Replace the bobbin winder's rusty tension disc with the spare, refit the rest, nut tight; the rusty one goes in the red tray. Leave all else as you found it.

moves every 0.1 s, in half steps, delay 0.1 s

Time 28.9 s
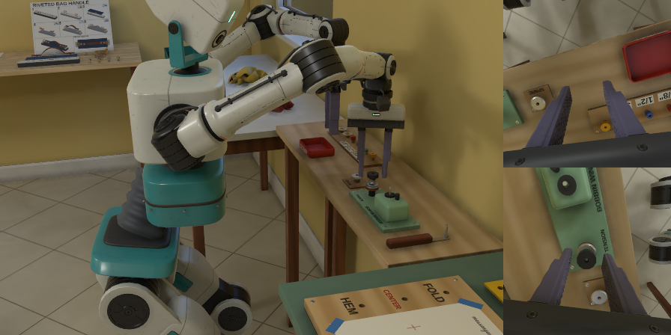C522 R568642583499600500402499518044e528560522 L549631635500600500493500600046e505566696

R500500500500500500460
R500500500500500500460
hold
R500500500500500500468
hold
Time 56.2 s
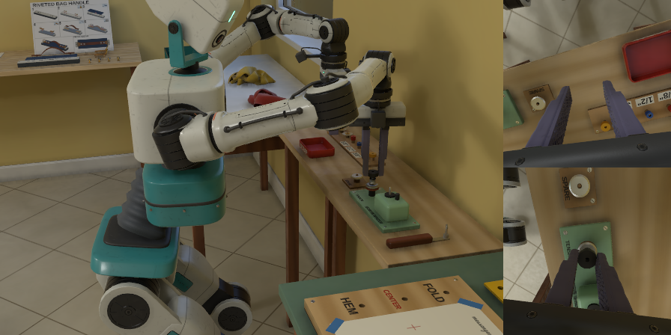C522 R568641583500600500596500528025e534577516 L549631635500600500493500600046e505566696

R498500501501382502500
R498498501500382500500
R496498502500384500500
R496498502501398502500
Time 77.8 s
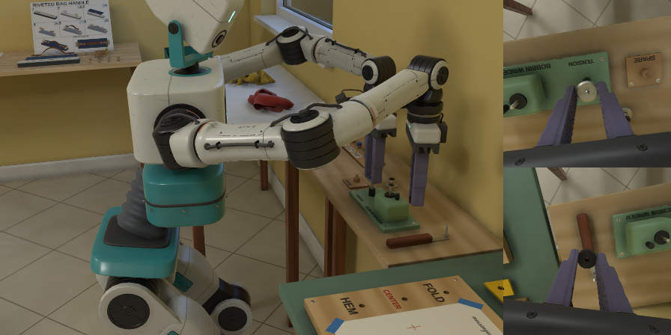C522 R580633528499600500511500599025e522582484 L569645583500600500479500598031e525574645

L500512500
L500510500
L500510500
L500510500
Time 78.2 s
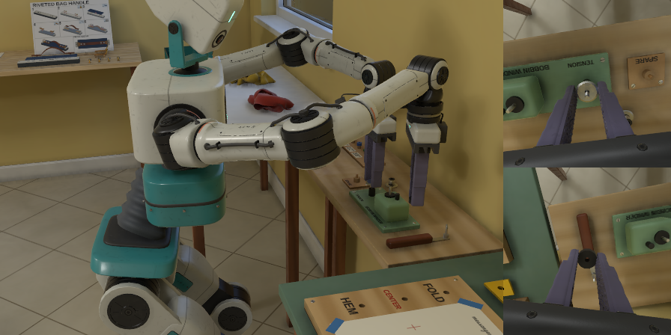C522 R580633528499600500511500599025e522582484 L569648583500600500479500598031e526576645

L500510500
L500510500
L500510500500500500515
hold
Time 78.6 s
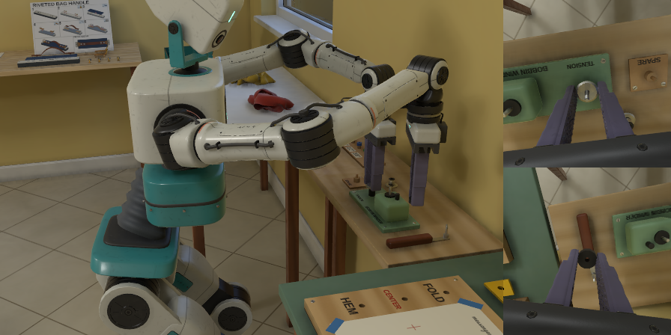C522 R580633528499600500511500599025e522582484 L569650583500600500479500598031e526577645

hold
hold
hold
hold
L500486500e494486501
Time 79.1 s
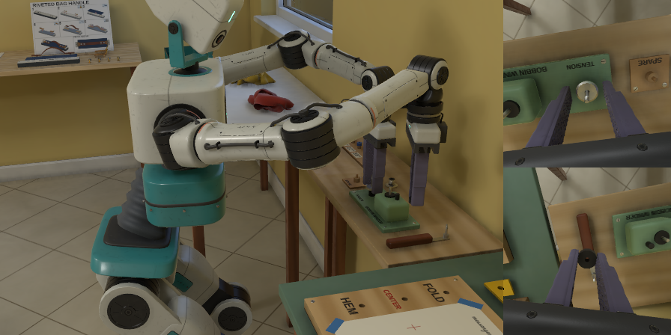C522 R580633528499600500511500599025e522582484 L569651583500600500479500598046e526577645

L500468500
L499452498
L501446502
L508450510
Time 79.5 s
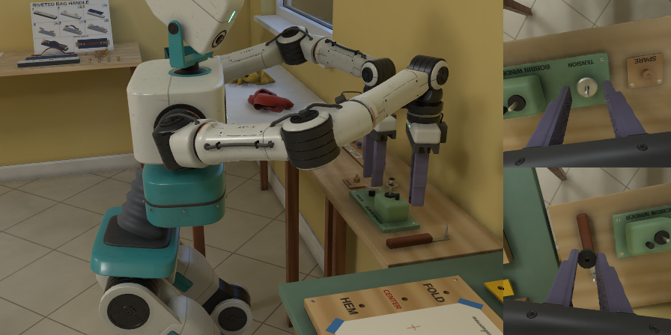C522 R580633528499600500511500599025e522582484 L569641583500600500479500598046e525572644

L519464522
L537480543
L552494562
L557510567e505514518
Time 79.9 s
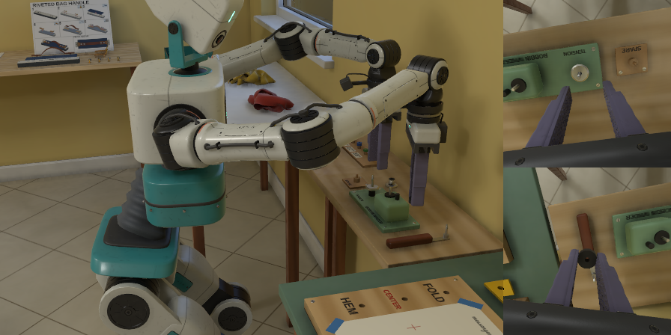C522 R580633528500600500511500599025e522582484 L574636590500600500479500598046e525572647

L552524561e506516515
L536542540
L521556522
L509552509
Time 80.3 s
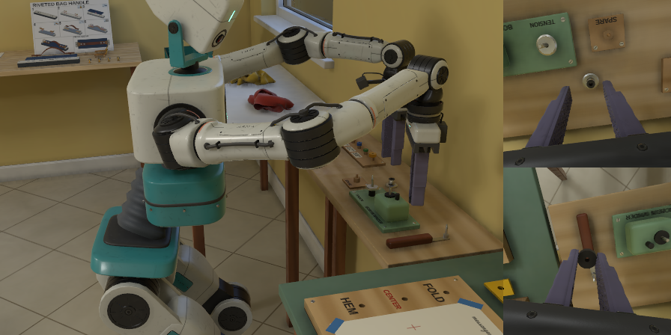C522 R580633528500600500511500599025e522582484 L584643601499600500479500598046e527577650

L501538502
L500520500
hold
hold
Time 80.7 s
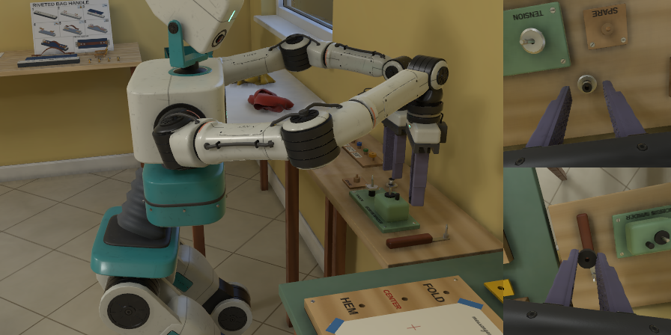C522 R580633528499600500511500599025e522582484 L585650602500600500479500598046e527580651

hold
L500510500
L500520500
L500526500
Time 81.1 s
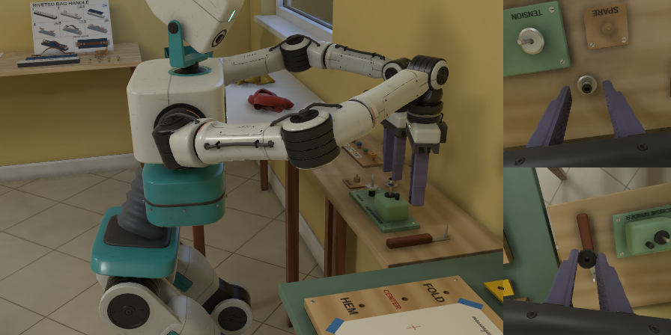C522 R580633528499600500511500599025e522582484 L584653602500600500479500598046e527581651

L500526500
L500526500
L500522500
hold
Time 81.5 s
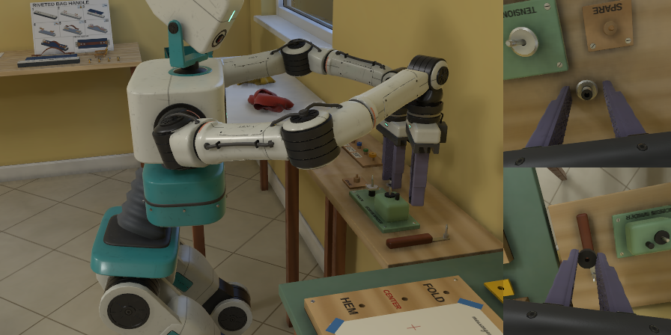C522 R580633528499600500511500599025e522582484 L584658602500600500479500598046e528584651

L500504500
L500500500500500500477
hold
hold
hold
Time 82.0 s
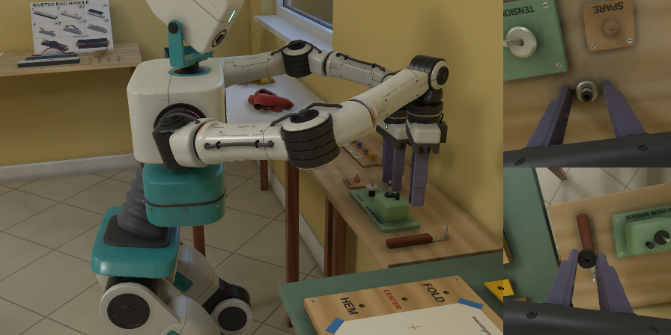C522 R580633528499600500511500599025e522582484 L584658602500600500479500598032e528584651

hold
hold
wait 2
L500488500e496486497
L500472500
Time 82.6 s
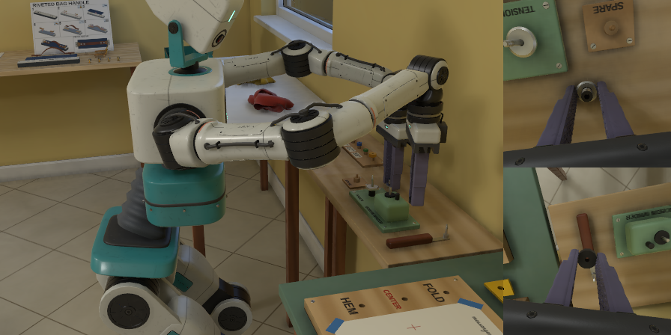C522 R580633528499600500511500599025e522582484 L584657602500600500479500598031e528583651

L500450500
L499436498
L494428494
L486432483
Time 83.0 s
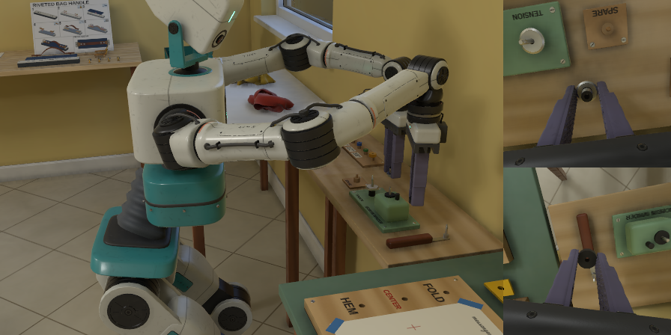C522 R580633528499600500511500599025e522582484 L584646602500600500479500598031e526577650

L473448467
L457468451e490470485
L448486442
L447496440
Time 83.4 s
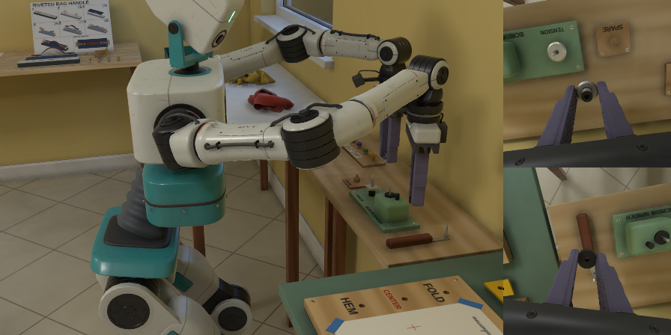C522 R580633528499600500511500599025e522582484 L577636594500600500479500598031e524571647

L457504451
L471510464
L484516479
L493522492
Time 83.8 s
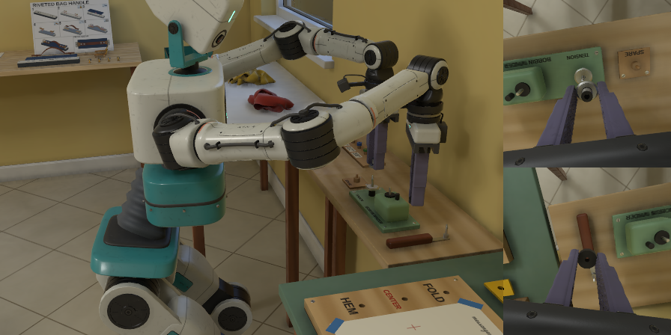C522 R580633528499600500511500599025e522582484 L569637584500600500479500598031e524571644

hold
L500504500
hold
hold
L501500502
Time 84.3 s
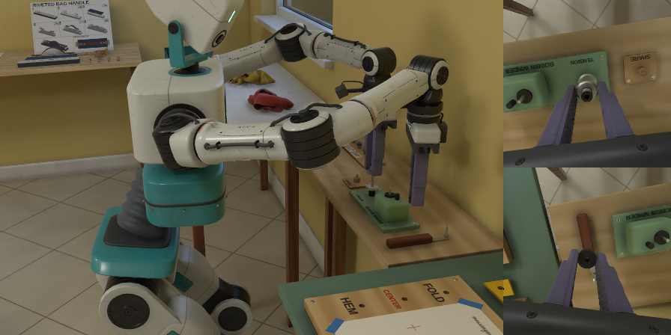C522 R580633528499600500511500599025e522582484 L568640583500600500479500598031e525572644

L501504502
L500508500
L500510500
L500512500
L500512500
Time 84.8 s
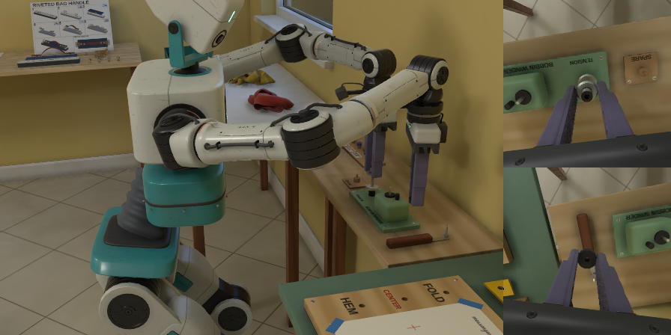C522 R580633528499600500511500599025e522582484 L568642583500600500479500598031e525573644

L500510500
L500510500
L500510500
L500510500
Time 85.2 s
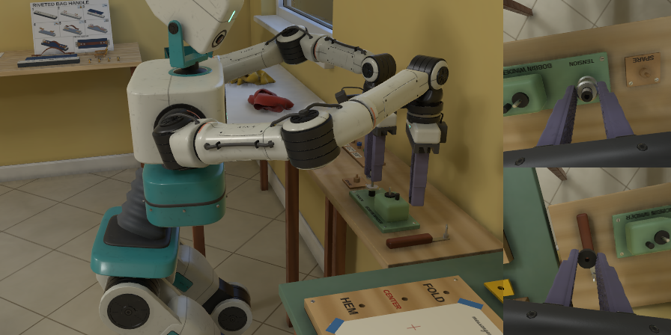C522 R580633528499600500511500599025e522582484 L568644583500600500479500598031e525574645

L500510500
L500510500e498498501
L500510500
L500508500
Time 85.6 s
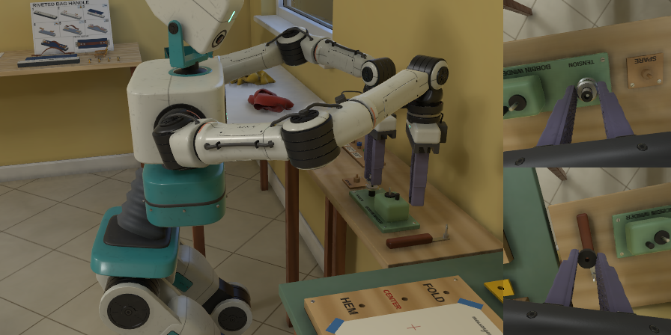C522 R580633528499600500511500599025e522582484 L568647583500600500479500598031e525574645

L500510500
L500510500
L500510500500500500515
hold
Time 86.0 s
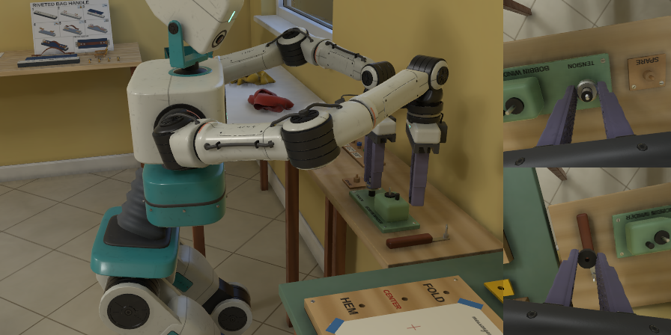C522 R580633528499600500511500599025e522582484 L568649583500600500479500598031e526575645

hold
hold
hold
hold
L500488500
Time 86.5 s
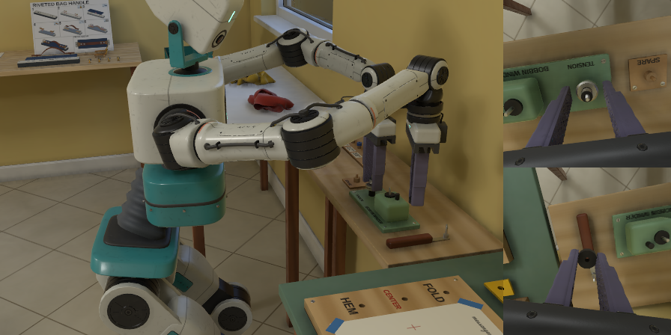C522 R580633528499600500511500599025e522582484 L568649583500600500479500598046e526575645

L500472500
L500452500
R499500503 L501440502
R498500513 L498440508
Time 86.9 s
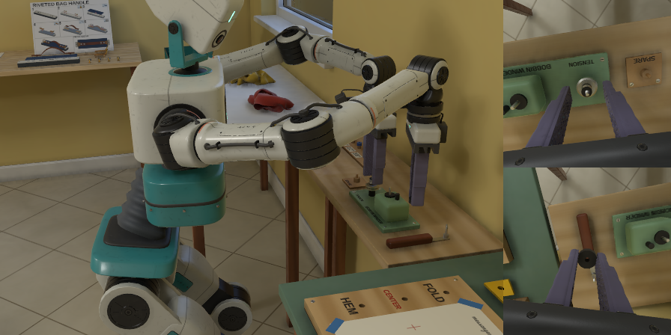C522 R580633528499600500511500599025e522582484 L568641583500600500479500598046e525572644

R495500528 L493450517e488470516
R489500551 L484466541e488470545
R484500570 L476480564e488474573
R482500588 L470490583e485482593
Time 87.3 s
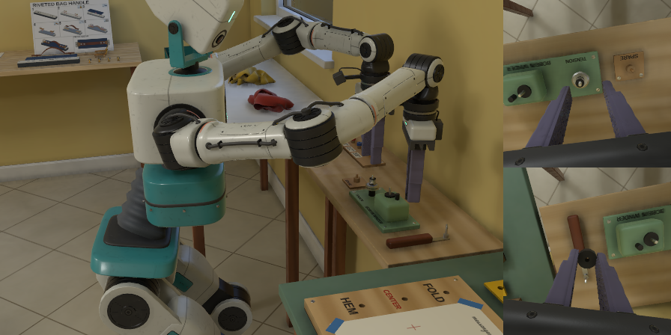C522 R578633537499600500511500599025e525581489 L566632590500600500479500598046e522565654

R481500595 L468498591e479488598
R479500598 L467500593e473492597
R479498598 L467500593e469496592
R480498597 L465500594e464500588
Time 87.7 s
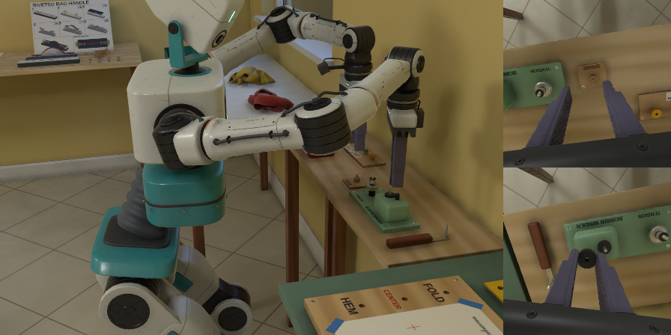C522 R574633557499600499511501599025e530579501 L559631610501600500479500598046e516563675

R480500597 L466500592e459502584
R482500588 L470500583e461506574
R484502575 L473500572e463506561
R489512551 L480500554
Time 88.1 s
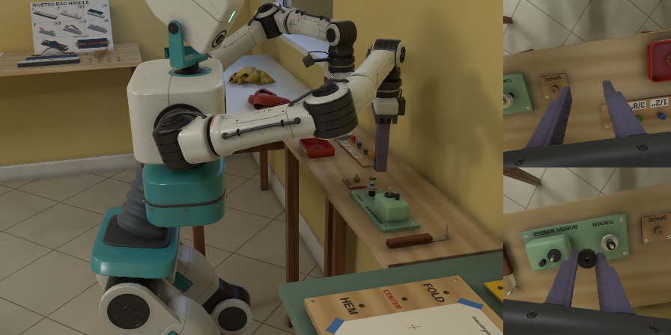C522 R569633579499600499511501599025e534578514 L551631631500600500479500598046e507564692

R494520531 L487500535
R498526513 L495500516
R498526505
R498516501 L500500500
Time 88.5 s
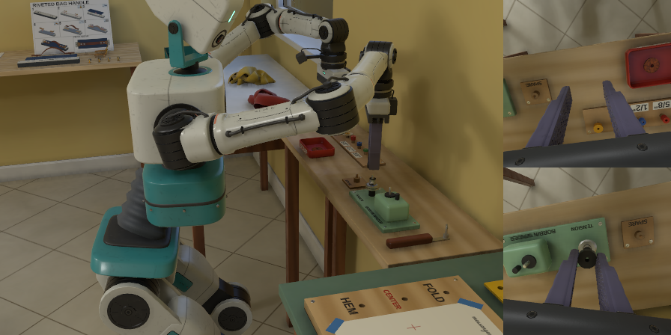C522 R568638584499600500511500599025e535580517 L549631635500600500479500598046e505565696

hold
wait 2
R502500499
R502502499
R502504499
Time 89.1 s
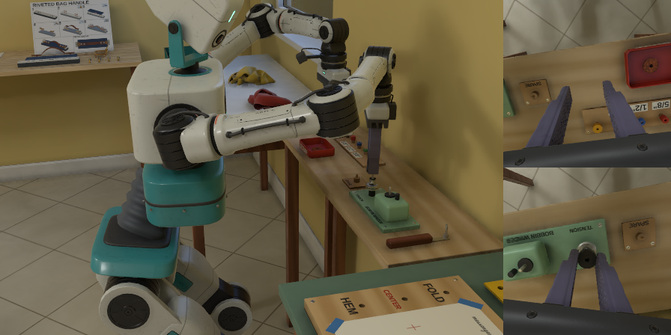C522 R568639584499600500511500599025e535581517 L549631635500600500479500598046e505565696

R500506500
R500508500
R500508500
R500508500
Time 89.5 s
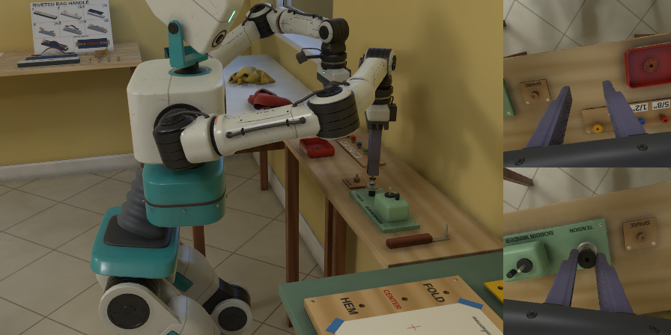C522 R568640584500600500511500599025e535581517 L549631635500600500479500598046e505565696

R500510500
hold
hold
R498502501500534500500
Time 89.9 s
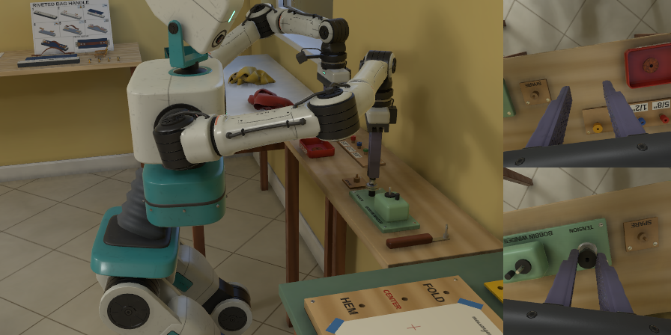C522 R568641584500600500511500599025e536582517 L549631635500600500479500598046e505565696

R498502501500570500500e497488499
R498502501500596500500
R498502501500610500500
R498502501500614500500
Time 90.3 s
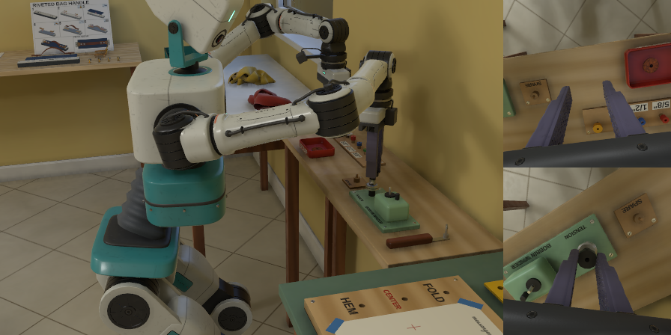C522 R568641583500600500570500571025e535579516 L549631635500600500479500598046e505565696

R498502501500616500500
R499502503500616500500
R499502503498616501500e495484503
R501502502498618501500
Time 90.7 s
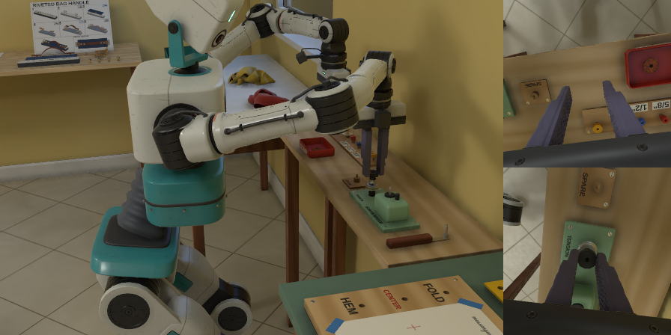C522 R568642583500600500600500502025e534577516 L549631635500600500479500598046e505565696

R501502502500618500500
R501502502500616500500
R501502502500616500500e494480506
R501502502500616500500
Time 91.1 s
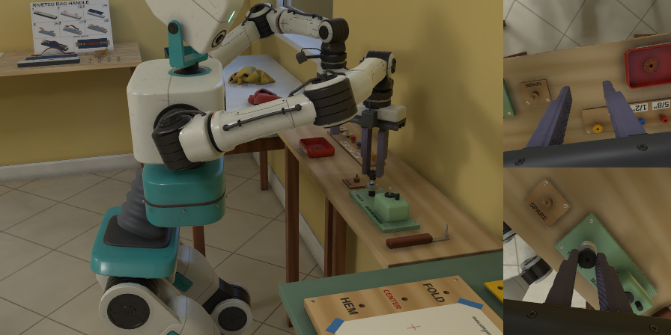C522 R568642583499600500565500424025e533573517 L549631635500600500479500598046e505565696

R501502502500616500500
R501502502500616500500
R501502502500616500500
R503502501498616501500
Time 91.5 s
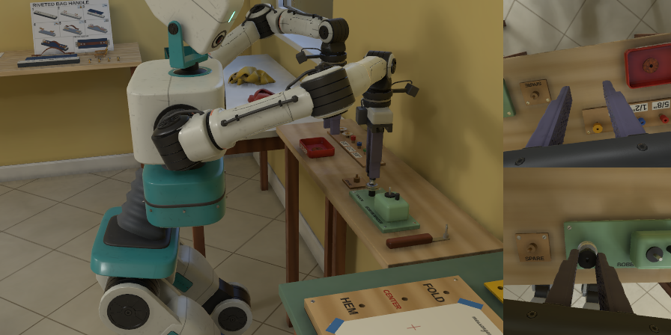C522 R568642584500600500472500404025e532570518 L549631635500600500479500598046e505565696

R503502501498618501500
R502502499500618500500e491474509
R502502499498614501500
R502502499498602501500
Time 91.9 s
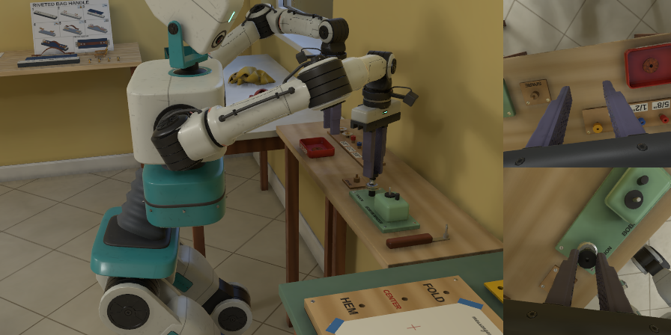C522 R568642584499600501408500460025e530565519 L549631635500600500479500598046e505565696

R500500500498584501511
R500500500498554501500
R500500500500526500500
hold
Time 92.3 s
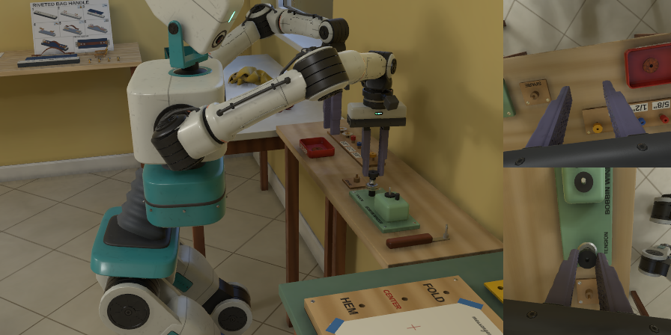C522 R568642584499600500400499502025e529563520 L549631635500600500479500598046e505565696

R500500500498502501500
hold
hold
hold
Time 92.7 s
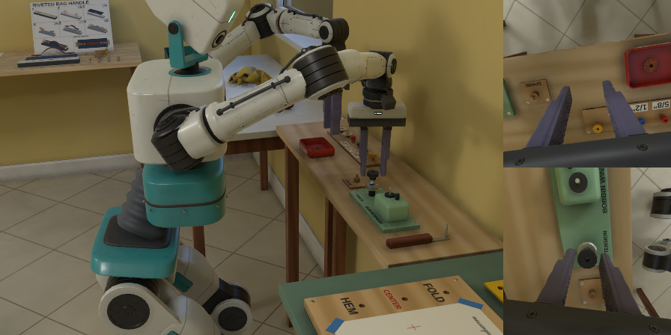C522 R568642584499600500400499504036e529563521 L549631635500600500479500598046e505565696

hold
R500500500500466500500
R500500500502430499500
R502502499502406499500
R500500500500392500500
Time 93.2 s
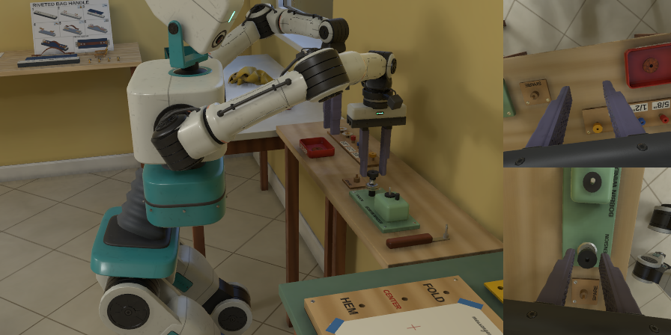C522 R568642584500600500408500460036e530565519 L549631635500600500479500598046e505565696

R500500500500386500500
R500500500500386500500
R500500500502384499500
R500500500502384499500e503510494
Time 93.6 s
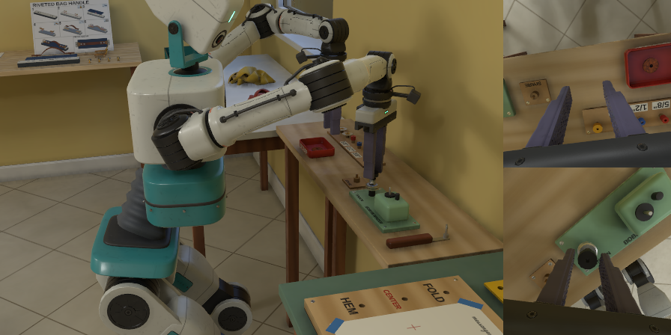C522 R568642584499600500461500408036e532570518 L549631635500600500479500598046e505565696

R500500500500386500500
R500500500500386500500
R500500500500384500500
R500500500502384499500
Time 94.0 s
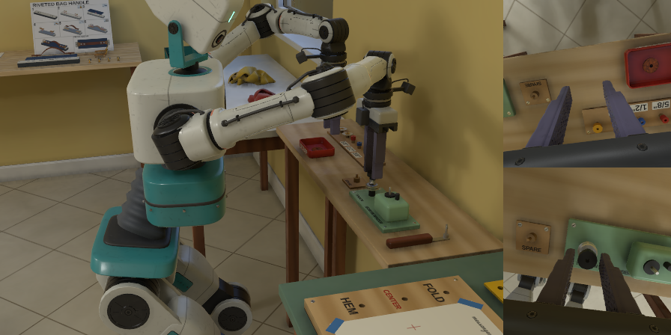C522 R568642584499600500545500411036e533573517 L549631635500600500479500598046e505565696

R500500500500386500500
R500500500500386500500
R500500500500384500500
R500500500500384500500
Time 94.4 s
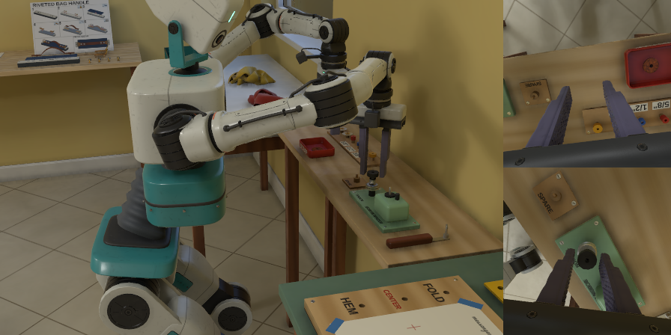C522 R568642584500600500599500489036e534577517 L549631635500600500479500598046e505565696

R500500500501386502500
R500500500501386502500e502508499
R500500500500384500500
R499500498500384500500
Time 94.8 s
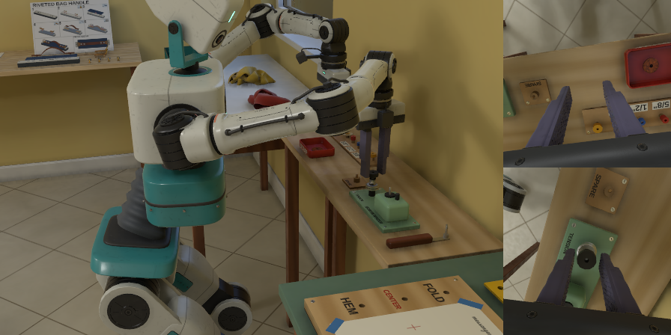C522 R568642584499600500573500569036e535579517 L549631635500600500479500598046e505565696

R500502500500386500500
R500500500502386499500
R498500501500384500500
R500500500500386500500
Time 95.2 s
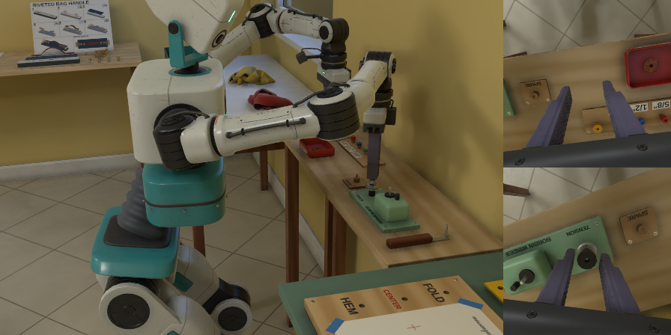C522 R568642584500600500494500600036e536582516 L549631635500600500479500598046e505565696

R500500500500400500500
R500500500500418500464e500500500
R500500500500446500500
hold
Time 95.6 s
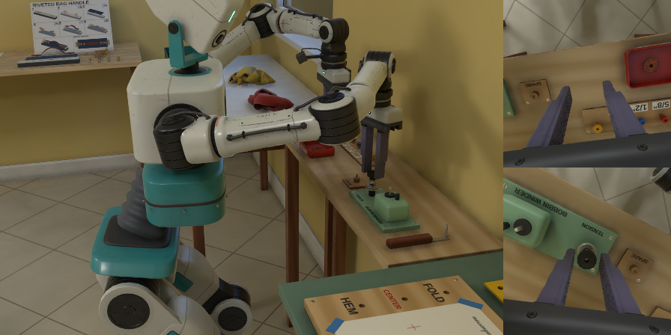C522 R568642584500600500437500578033e536583516 L549631635500600500479500598046e505565696

R500500500500526500500
R500500500500566500500
R500500500500594500500
R500500500500610500500
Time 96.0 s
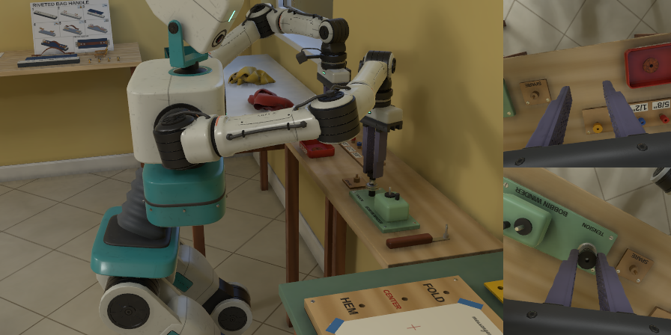C522 R568642584500600500464500593025e536583516 L549631635500600500479500598046e505565696

R500500500500616500500
R500500500500618500500e496484502
R500500500500618500500
R500500500498618501500
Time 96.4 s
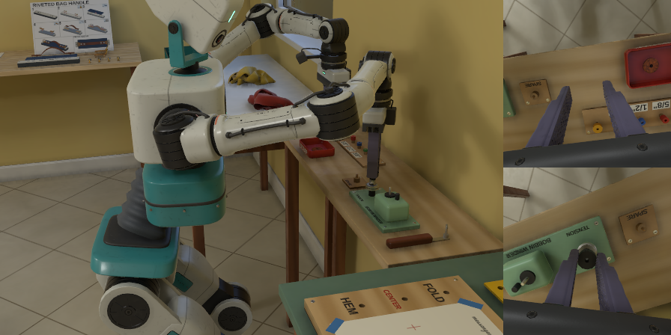C522 R568642584500600500559500581025e535580516 L549631635500600500479500598046e505565696

R500500500498618501500
R500500500500618500500
R500500500500618500500
R500500500500618500500e496482502
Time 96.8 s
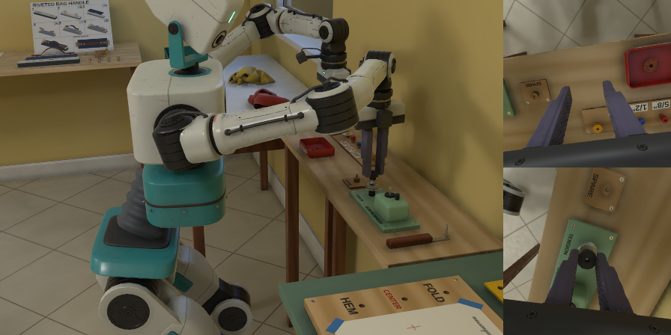C522 R568642584500600500600500505025e535578516 L549631635500600500479500598046e505565696

R500500500500618500500
R500500500500618500500
R500500500498618501500
R500500500498616501500
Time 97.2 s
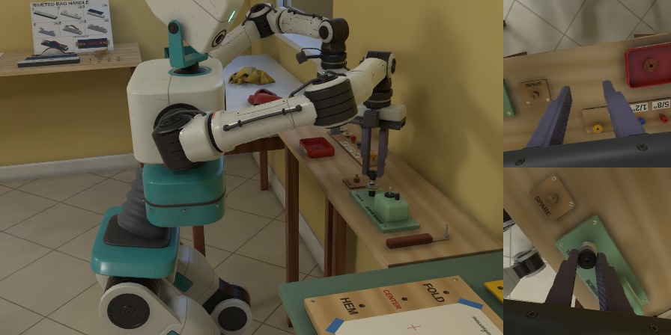C522 R568642584500600500566500425025e534574517 L549631635500600500479500598046e505565696

R498500501500616500500e493478504
R498500501500618500500
R498500501498618501500
R498500501498618501500
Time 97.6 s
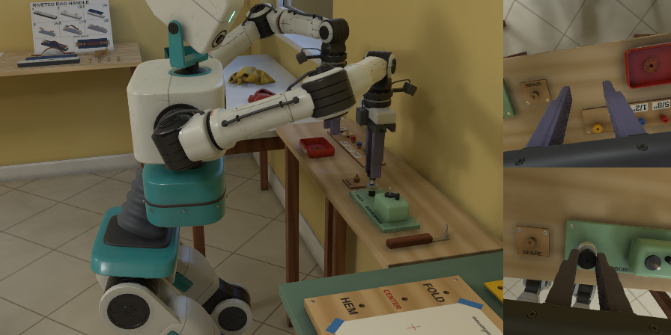C522 R568642584500600500484500401025e532570518 L549631635500600500479500598046e505565696

R498500501500618500500
R498500501498618501500
R498500501498616501500e491476512
R498500501500614500500
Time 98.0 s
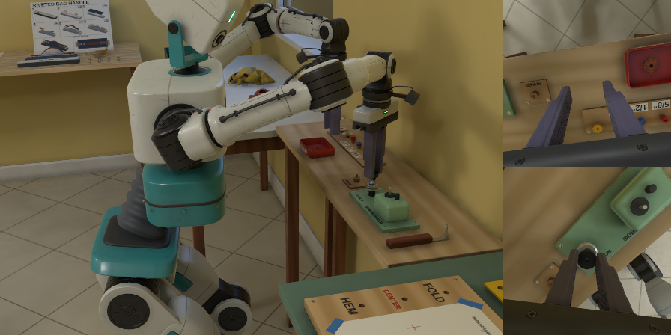C522 R568642583500600500419500442025e531566519 L549631635500600500479500598046e505565696

R498500501500602500500
R498500501498584501511
R498500501500554500500
R498500501500528500500
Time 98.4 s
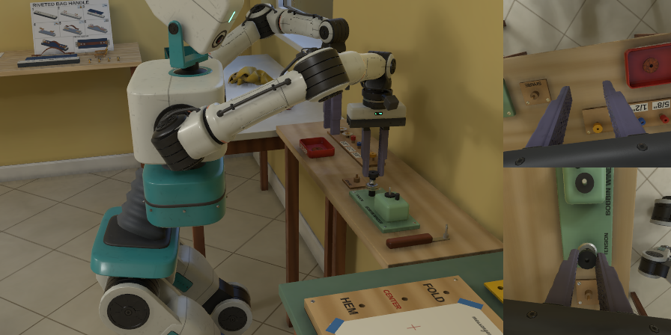C522 R568642583500600500400500508025e529563520 L549631635500600500479500598046e505565696

hold
hold
R502500499
hold
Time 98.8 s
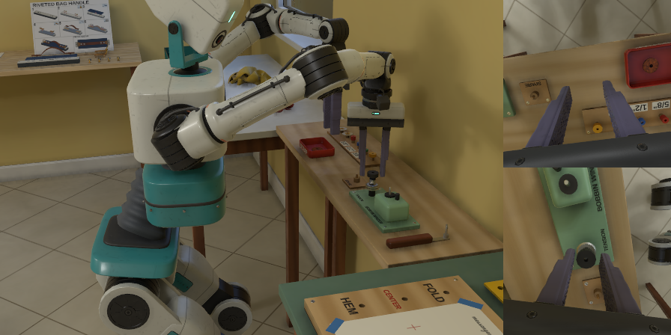C522 R568642584500600500401500515036e529562521 L549631635500600500479500598046e505565696

hold
hold
R500500500500466500500
R500500500500428500500
R500500500500404500500
